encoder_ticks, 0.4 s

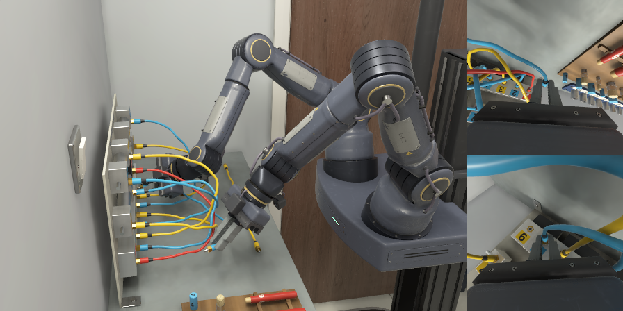R joints -14 61 3 88 70 -58 -102, 659 -154 81, 71 -47 -53, -2 73 -68, 11. L joints 10 33 23 125 -116 41 127, 500 181 107, 63 10 -77, -33 93 -14, 11. Torso joints 505. Base. Camera 617 1055 727, -15 -89 -42, -99 17 0
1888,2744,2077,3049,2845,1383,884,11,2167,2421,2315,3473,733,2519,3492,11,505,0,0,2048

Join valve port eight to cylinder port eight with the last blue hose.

1895,2766,2069,2998,2830,1407,863,0,2167,2424,2314,3468,735,2517,3488,0,505,0,0,2048
